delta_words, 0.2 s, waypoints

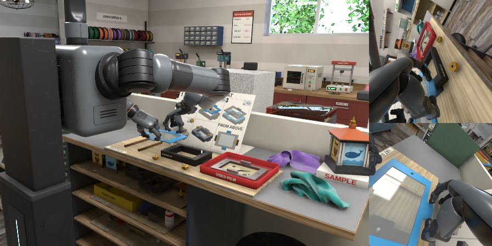R -40 393 1394, -1 100 0, -69 -1 72, 20, tips 17 22 108, 26 72 109, 6 45 64, -14 43 57. L -127 390 1281, 30 87 40, -87 8 49, 20, tips 17 -22 108, 26 -71 109, 6 -45 64, -14 -42 56. Base. Camera 473, 1 24 97, 100 -2 0

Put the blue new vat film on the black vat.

R right 40 down 1 near 29 tipaway 0 close 15t501513496i499488495m500500500r500500500 L right 39 near 30 tipaway 0 close 15t501487496i499512495m500500500r500500501 B500500500
